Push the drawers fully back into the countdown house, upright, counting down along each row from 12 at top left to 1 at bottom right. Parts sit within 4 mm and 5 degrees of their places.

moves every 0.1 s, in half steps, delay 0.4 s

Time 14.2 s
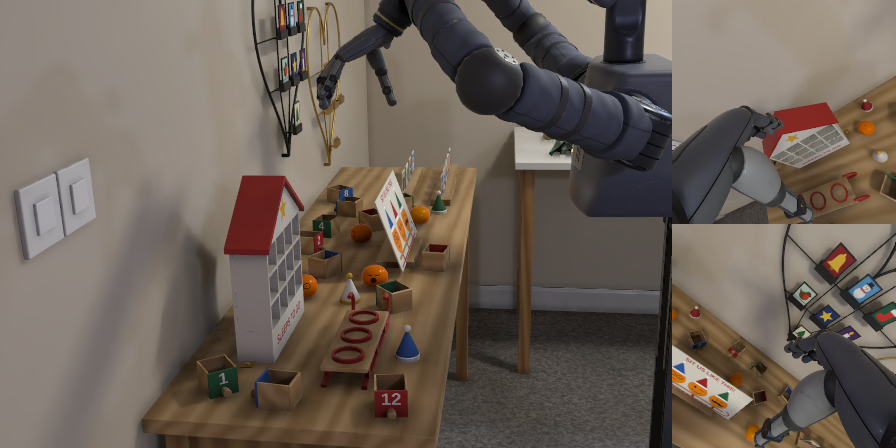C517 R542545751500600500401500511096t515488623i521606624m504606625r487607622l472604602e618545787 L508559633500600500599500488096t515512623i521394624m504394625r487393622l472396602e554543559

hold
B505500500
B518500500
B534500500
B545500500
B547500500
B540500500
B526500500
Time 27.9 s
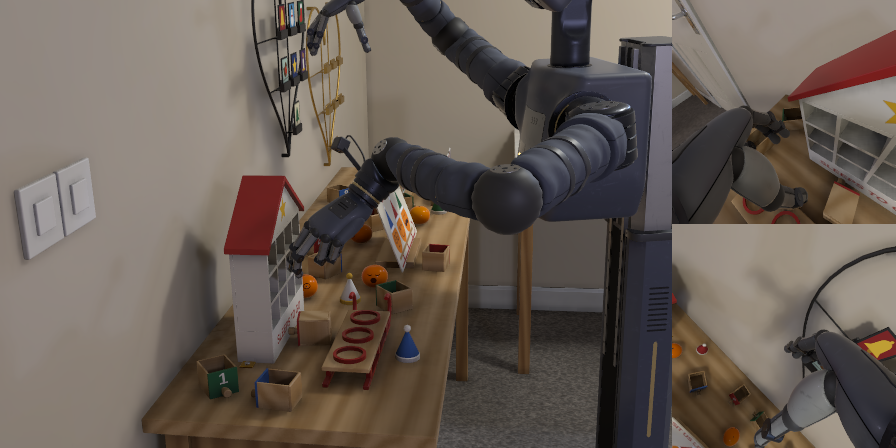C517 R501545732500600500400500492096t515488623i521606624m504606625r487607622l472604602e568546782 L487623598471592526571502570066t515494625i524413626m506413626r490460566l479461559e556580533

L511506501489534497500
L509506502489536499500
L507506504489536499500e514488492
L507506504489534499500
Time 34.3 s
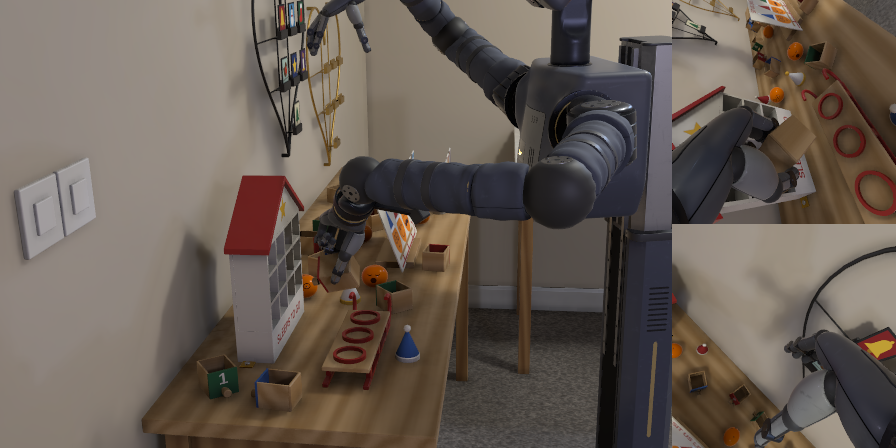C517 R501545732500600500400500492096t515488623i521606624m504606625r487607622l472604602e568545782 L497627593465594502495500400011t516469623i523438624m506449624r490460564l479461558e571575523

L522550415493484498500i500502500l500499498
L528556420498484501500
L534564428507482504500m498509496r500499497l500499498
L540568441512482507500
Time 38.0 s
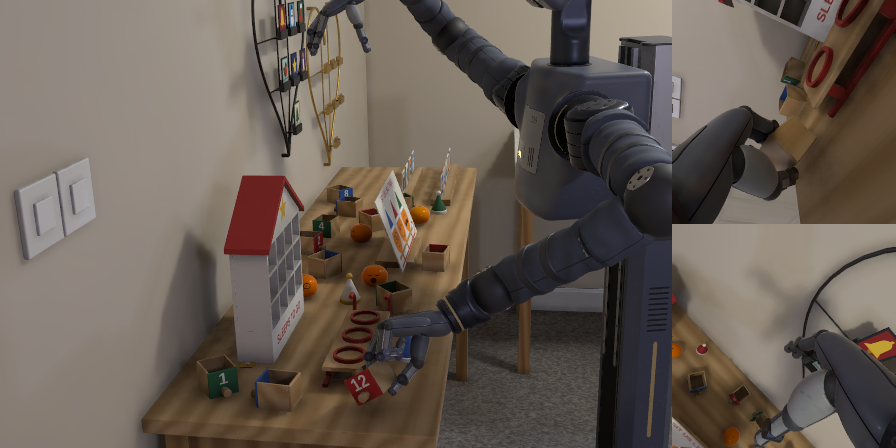C517 R500545732500600500400500492096t515488623i521606624m504606625r487607622l472604602e568545782 L513657551458582460590532471009t515469624i523441624m506449624r490457556l478458551e602577515

hold
Lt500491498i501500500m500505498
L502500499t500499500i501500500m500501500
Lt500501500i500499500m500499500
Lt500502500i499497500m500497500
Lt500503499i500495500m500496499
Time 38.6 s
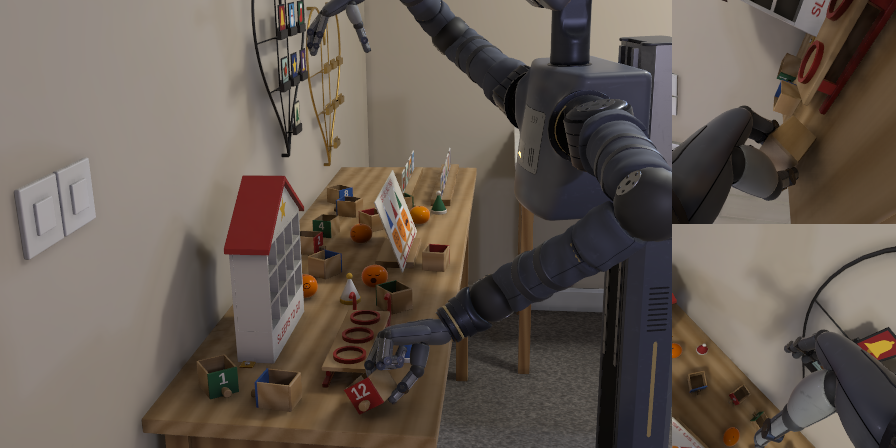C517 R500545732500600500400500492096t515488623i521606624m504606625r487607622l472604602e568545782 L513660551459582459591531472009t515469624i523441624m506449624r490457556l478458551e599578516

Lt500507500i500491501m500488500r500501502l500501501
Lt500507500i501491501m500484501r500502504l501502503
Li500495501m500486501r500504505l501502506
Li500498501r500502506l501501504
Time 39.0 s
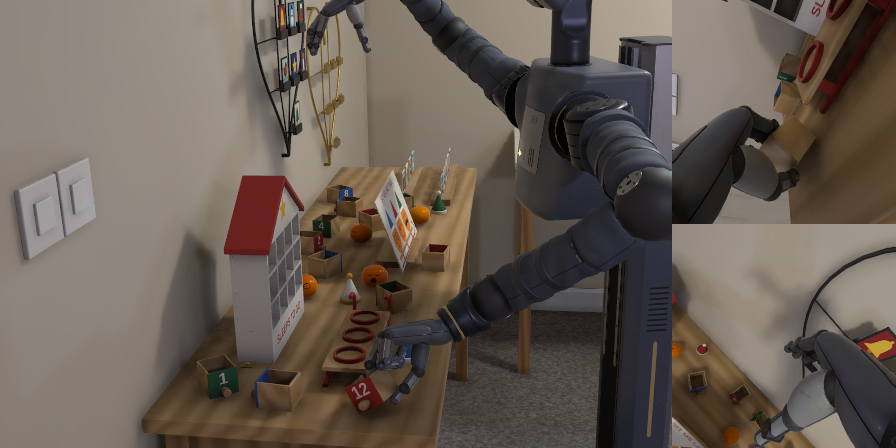C517 R501545732500600500400500492096t515488623i521606624m504606625r487607622l472604602e568545782 L513660550459582459591531472013t515472624i523439624m506447624r490457556l478458551e599578516

Li500499500r500500504
Lr500499503l500500502
L504500499r500500502
L508500498r500500502
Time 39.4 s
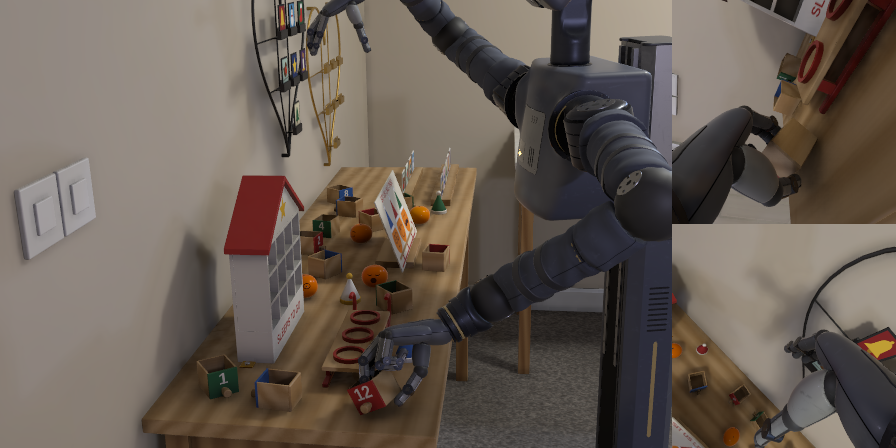C517 R501545732500600500400500492096t515488623i521606624m504606625r487607622l472604602e568545782 L513660550459582459591531472033t514479624i523431625m506432625r490460560l478460555e599578516

L510502497r500500502l500500502
L511502495t501498500
L515502494
L517502493l501501501
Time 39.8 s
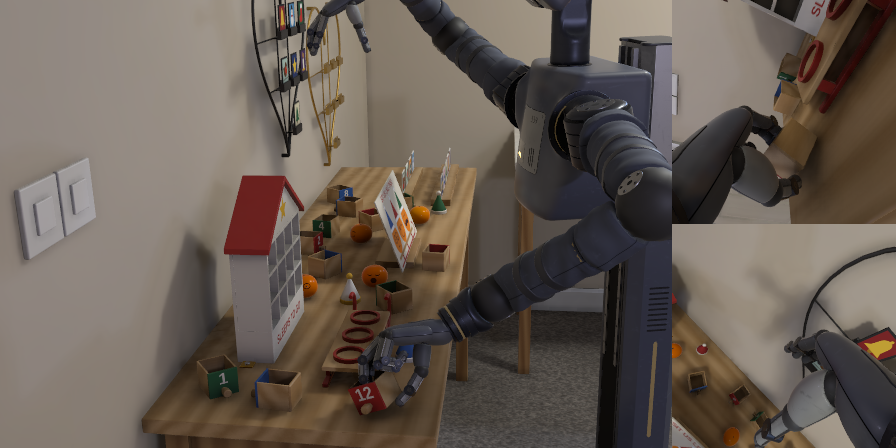C517 R500545732500600500400500492096t515488623i521606624m504606625r487607622l472604602e568545782 L514660550459582459591531472034t514479624i523430625m506430625r490460564l478460557e600578516

L515502494t500499500
L511502495
L508500498
L504494499
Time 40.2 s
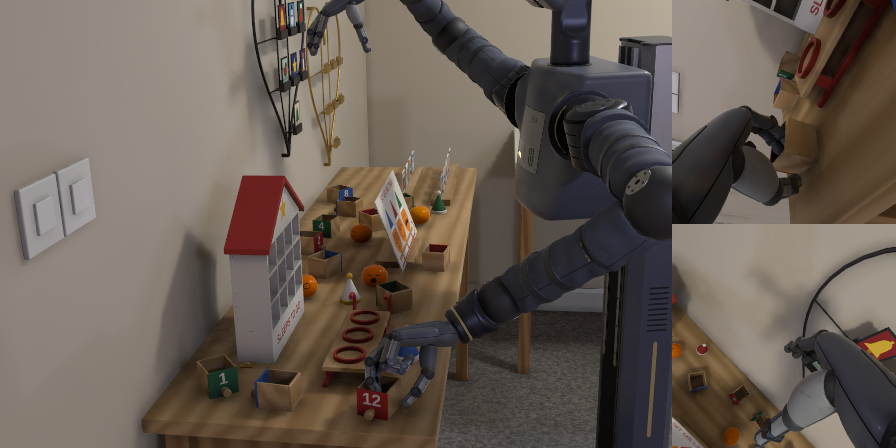C517 R500545732500600500400500492096t515488623i521606624m504606625r487607622l472604602e568545782 L517660549459582459591531472033t515478624i523430625m506430625r490459566l478460559e602578515

L502478499
L500460500
L500446500
L500450500
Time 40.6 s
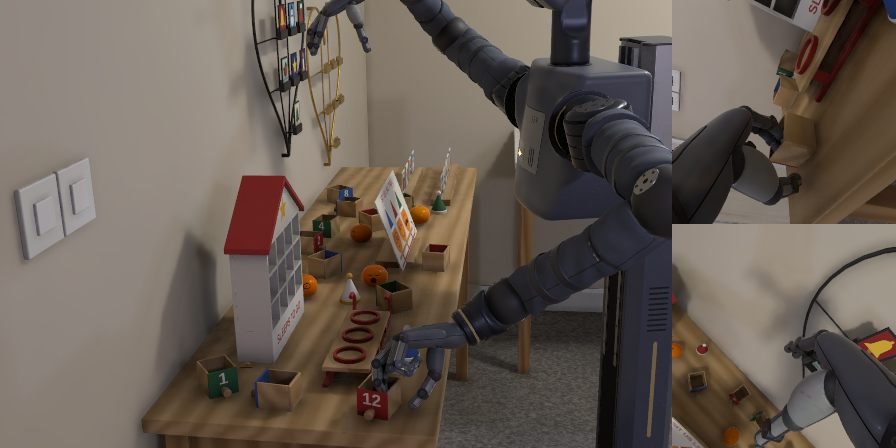C517 R501545732500600500400500492096t515488623i521606624m504606625r487607622l472604602e568545782 L519660548459582459591531471032t515477624i523430625m506430625r490460566l479461560e605577515

L500472500
hold
L500500500
hold
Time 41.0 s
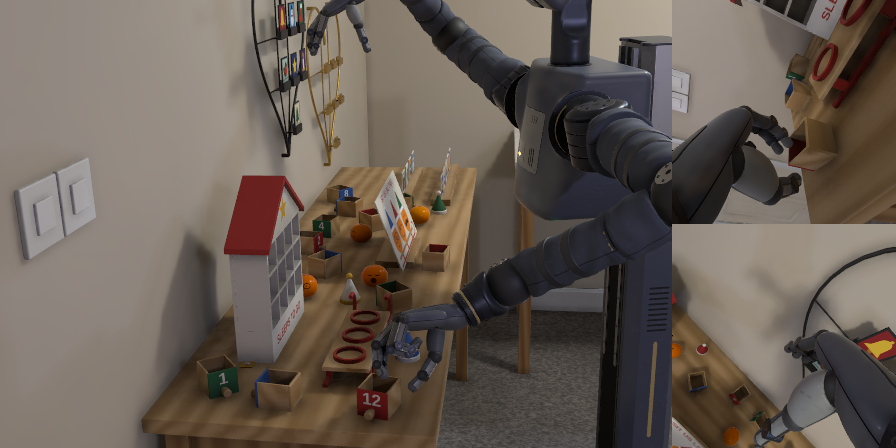C517 R501545732500600500400500492096t515488623i521606624m504606625r487607622l472604602e568545782 L519653548459582459591531472032t515477624i523430625m506430625r490460566l479461560e611575515

L500492500502500499500t500508500i500491500m500491500
L499472498507502496500t500517500i500483500m500482500
L497462497514504492500t500519500i500481500m500481500
L495466495522508488500t500513500
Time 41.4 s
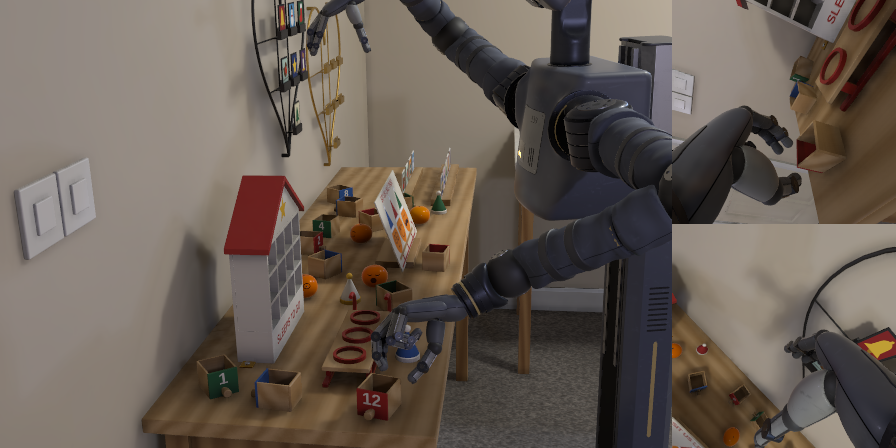C517 R500545732500600500400500492096t515488623i521606624m504606625r487607622l472604602e568545782 L519649548459582460591531471032t515477624i523430625m506430625r490460566l479461560e613575516

L492474494527510484500i500495500
L488478495531510483500
L489484497531510483500
L489488497527510484500
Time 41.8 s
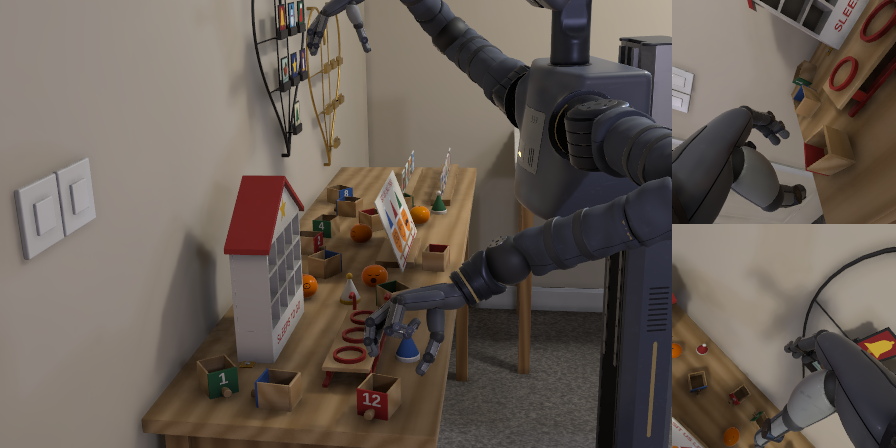C517 R500545732500600500400500492096t515488623i521606624m504606625r487607622l472604602e568545782 L519645548461585465591530472061t515491624i524415625m506415625r490460566l479461560e618573516

L489492497522508483500
L489496497522508483500
L489500497522508483500
L486500495524508483500
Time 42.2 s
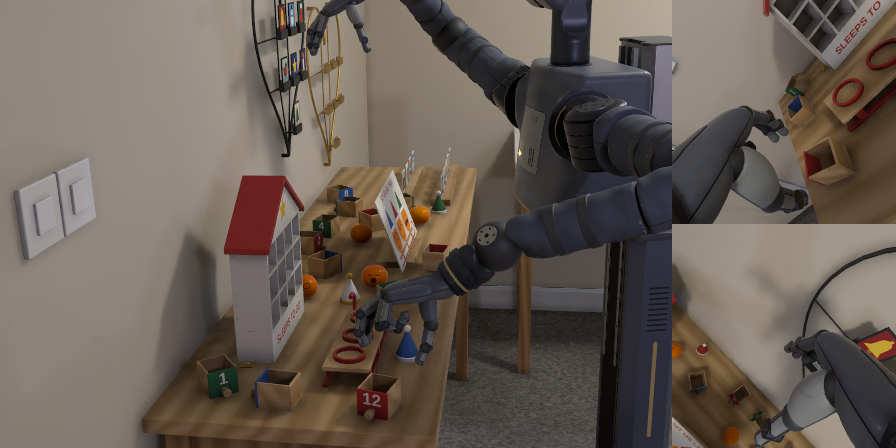C517 R501545732500600500400500492096t515488623i521606624m504606625r487607622l472604602e568545782 L517640548470594486592525471072t515497624i524410625m506410625r490460566l479461560e622571517

L486502495528510480500
L485504498527510478500
L485508500527510478500
L485510498527512478500
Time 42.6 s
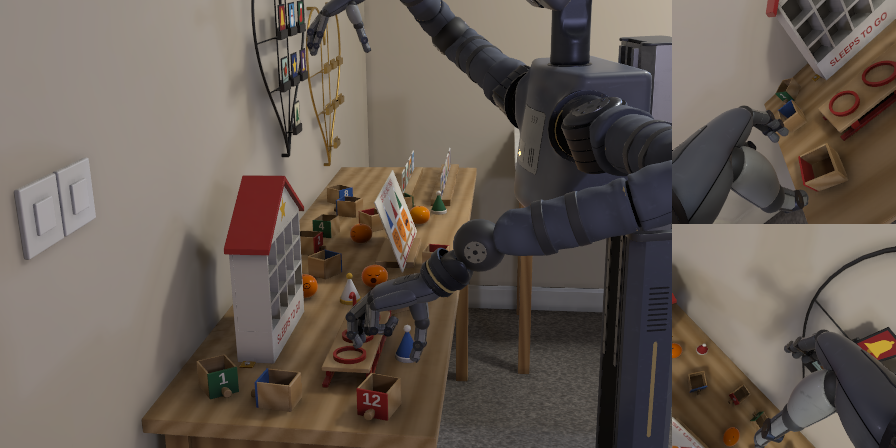C517 R501545732500600500400500492096t515488623i521606624m504606625r487607622l472604602e568545782 L515639548481598504593519469072t515497624i524410625m506410625r490460566l479461560e618570516

L487514497527512478500
L489518497527510476500
L489524497525510477500e446532507
L491532498518508483500
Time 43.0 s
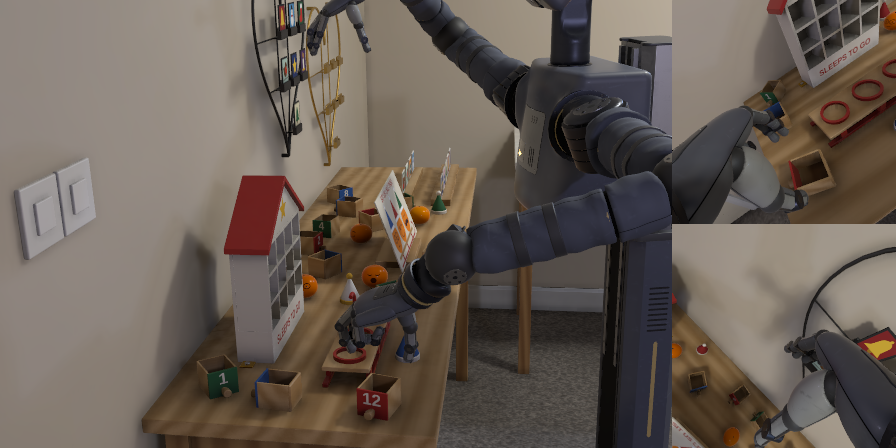C517 R501545732500600500400500492096t515488623i521606624m504606625r487607622l472604602e568545782 L512640548500596527593510464072t515497624i524410625m506410625r490460566l479461560e610573515

L496536499509504489500
L498522501
L502508501
L502502499500500500500
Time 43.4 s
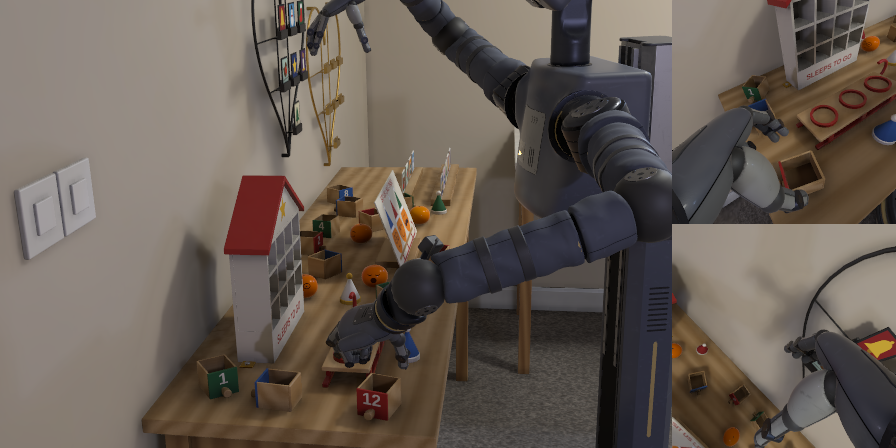C517 R501546732500600500400500492096t515488623i521606624m504606625r487607622l472604602e568545782 L510645548519588544591502458072t515497624i524410625m506410625r490460566l479461560e598579516

hold
hold
L499518498t500495500i500504500m500503500
L499534496t500494500i500506500m500505500
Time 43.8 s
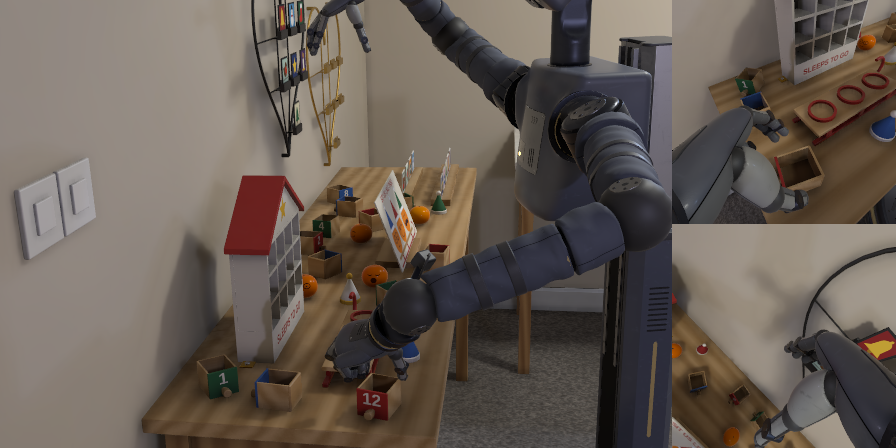C517 R501545732500600500400500492096t515488623i521606624m504606625r487607622l472604602e568545782 L510649548522586546590500457072t515497624i524410625m506410625r490460566l479461560e594582517

L499542498t500494500
L500540500t500495500i500506500m500505500
L500530500t500495500i500505500m500505500
L500518500t500495500i500505500m500505500
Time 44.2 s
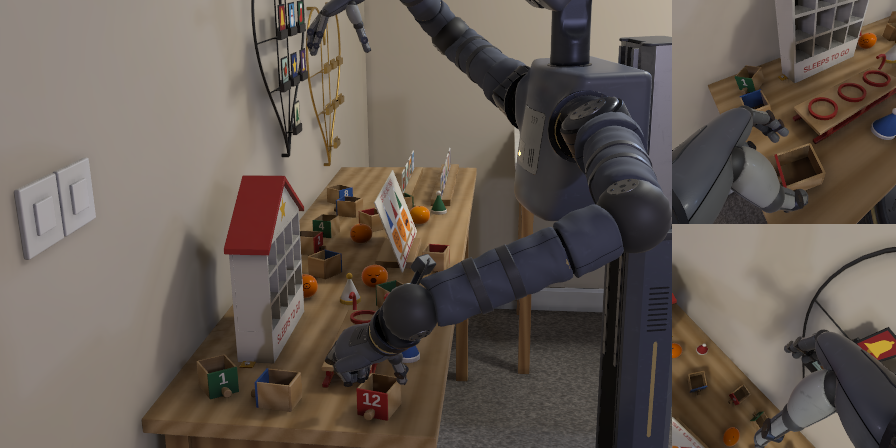C517 R501545732500600500400500492096t515488623i521606624m504606625r487607622l472604602e568545782 L510651547522586546590500457068t515495624i524412625m506411625r490460566l479461560e593582517

L500508500t500496500i500505500m500505500
Lt500496500i500505500m501505500
L500500500t500496500i500505500m501505500
Lt500501500i500499500m500505500
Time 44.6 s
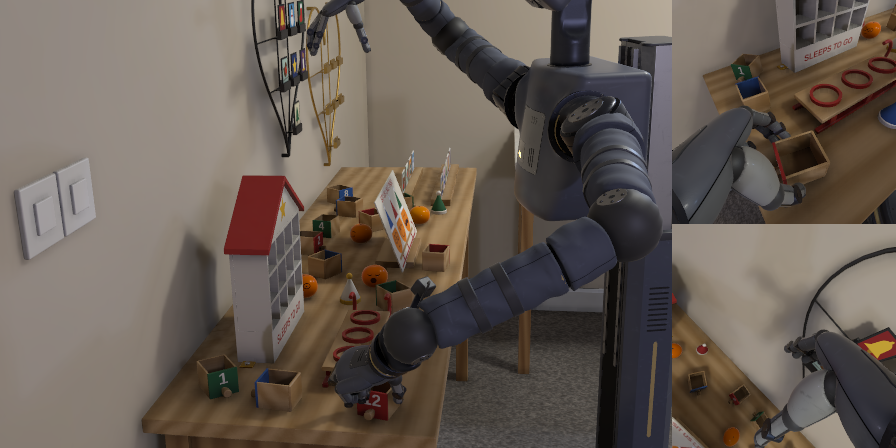C517 R500545732500600500400500492096t515488623i521606624m504606625r487607622l472604602e568545782 L510658547522586547590500457057t515489624i523418625m506417625r490460566l479461560e591586518

Lt500499500i500501500m499500500
Lt500492499i500503499m500502499r500500499l500500499
Lt501484498i499507499m500504499r500500497l500500497
Lt501481497i499508499m500507498l501500497
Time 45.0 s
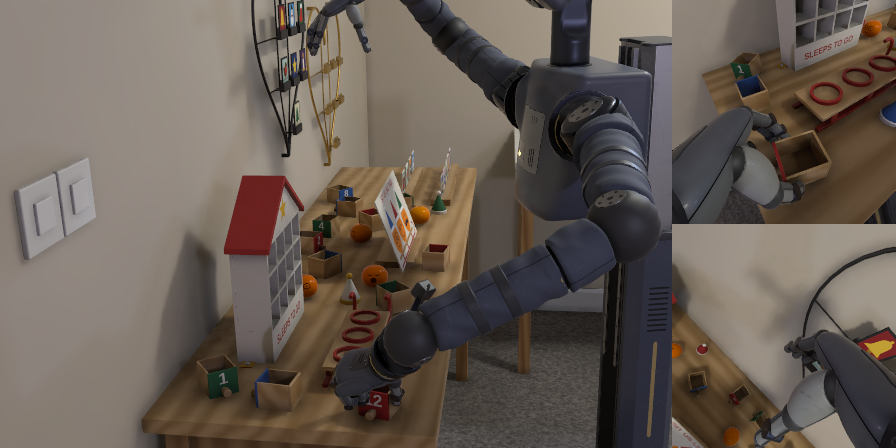C517 R501545732500600500400500492096t515488623i521606624m504606625r487607622l472604602e568545782 L510659547522586547590500457048t515486624i524423625m507422625r490460566l479461560e591586518

L500498500500498500500t501483497i499508499m500508498r500500497
L499494498500494500500t501483497i499510499m500509498r500500497l501499497
L498490494499488498500
L498488494499476498500r500500497
